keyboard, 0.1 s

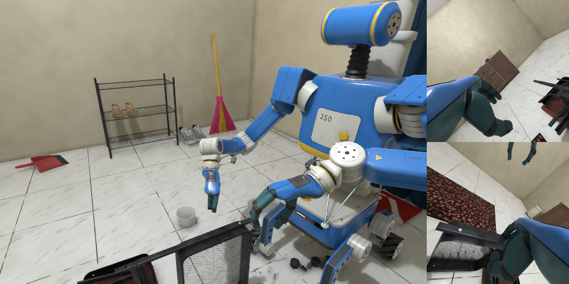R 2 563 700, 1 100 -5, -6 -5 -100, 8, tips 18 30 106, 18 64 108, 6 44 74. L 122 389 437, -40 91 -12, 86 42 28, 50, tips 15 -15 124, 22 -79 125, 4 -80 125. Base. Camera 983, 0 40 92, 100 0 0

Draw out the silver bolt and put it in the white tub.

R> d11 r3 s4 q4
